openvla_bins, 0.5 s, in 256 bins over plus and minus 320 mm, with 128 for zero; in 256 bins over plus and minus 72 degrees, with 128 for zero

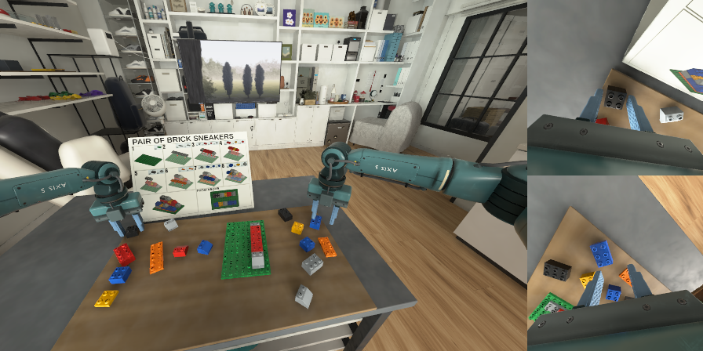R 186 130 552, 0 87 50, 89 22 -40, 44. L -424 173 565, 0 86 51, 92 -20 34, 43. Base. Camera 462, 0 -86 -50

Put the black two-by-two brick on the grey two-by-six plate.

128 128 128 128 128 128 102 128 128 128 128 128 128 0 128 128 128
